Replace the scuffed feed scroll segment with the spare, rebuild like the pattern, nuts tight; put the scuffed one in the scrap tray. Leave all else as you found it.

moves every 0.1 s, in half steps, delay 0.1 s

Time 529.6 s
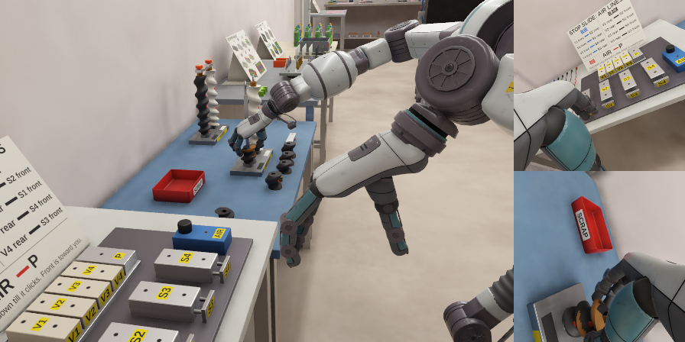C523 R485642631484586548405500469047t521519653i534585655m509587655e622552633 L528583377500600500600500500119t522514652i530370654m506370654e631543291

Rt501513499i499496499m500494498
Rt501515498i499493498m500493498
Rm500493498
Rt500513498i499491498m500491498
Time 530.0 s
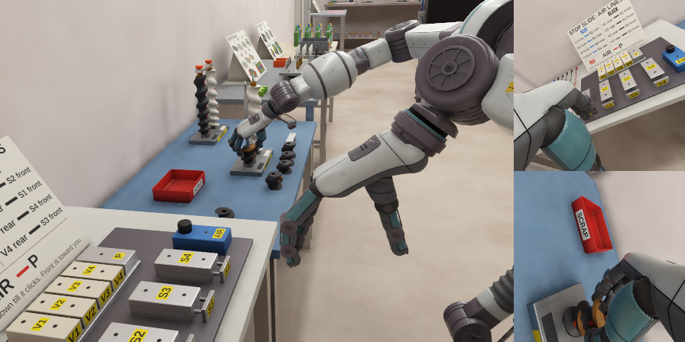C523 R485642631484586548405500469039t522525653i534584654m509586654e622552633 L528583377500600500600500500119t522514652i530370654m506370654e631543291

hold
R500494500
R500476500
R500448500
R500418500
R499396497
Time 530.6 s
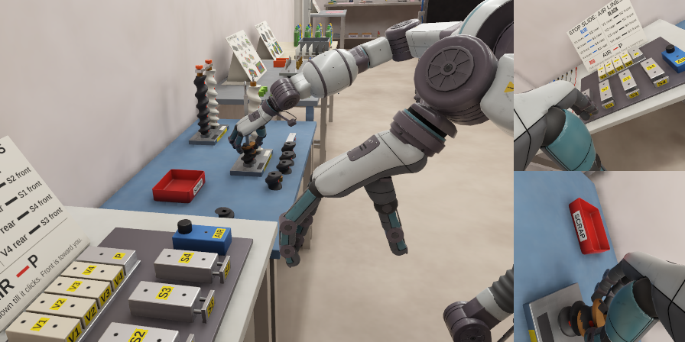C523 R485638631484586548405499469039t522525653i534584655m509585654e624551633 L528583377500600500600500500119t522514652i530370654m506370654e631543291

R498388499
R498384499
R498384499
R498384499
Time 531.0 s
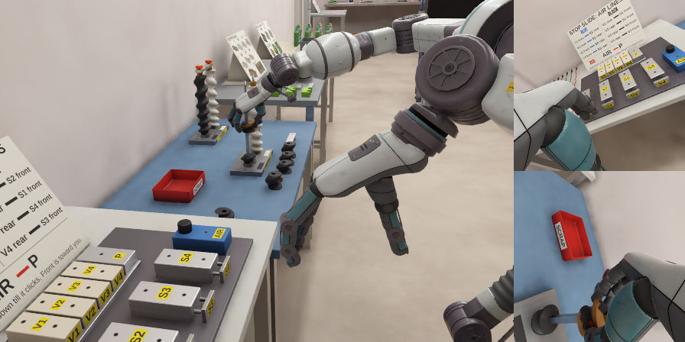C523 R485613631484586548405499469039t522524653i534583655m509585654e629545635 L528583377500600500600500500119t522514652i530370654m506370654e631543291

R498386499
R498386499t498513498i499493498
R498386499
R498388499
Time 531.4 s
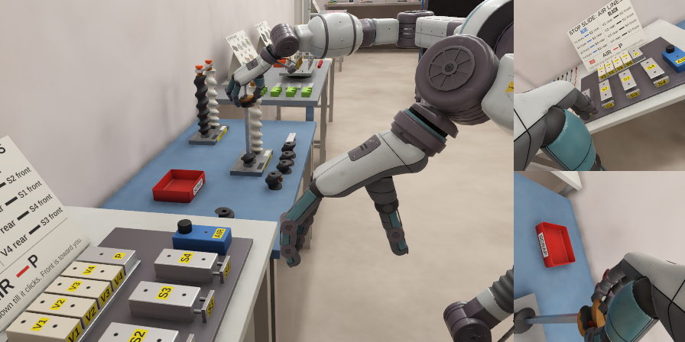C523 R485589631483586548405499469038t521525653i534583654m509584654e630542635 L528583377500600500600500500119t522514652i530370654m506370654e631543291

R498398499
R497410498e479492500
R488436493e473490498
R475462483501498498500e462496494
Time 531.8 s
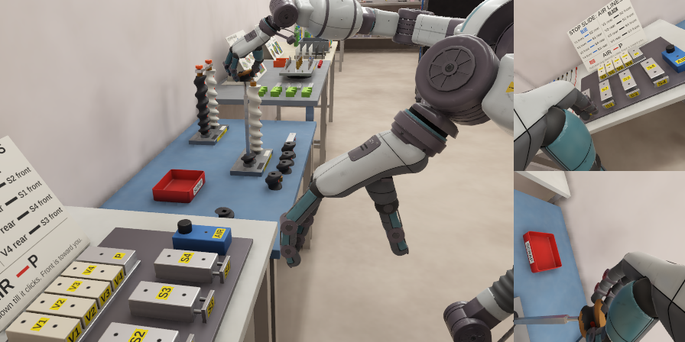C523 R485571631484587547405500469037t520525653i534583654m509584654e627541634 L528583377500600500600500500119t522514652i530370654m506370654e631543291

R454490468501496498500e448508490
R432508454500494500500
R421526445500494500500
R419542444500492500500
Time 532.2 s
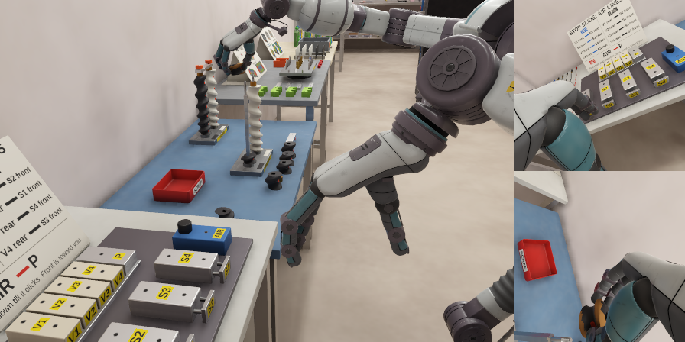C523 R474567623483587547406500466037t520525653i534583654m509584654e612543631 L528583377500600500600500500119t522514652i530370654m506370654e631543291

R426558448502490501500t502512498
R435568453502492501500
R442578457502492501500
R445584459501492503500
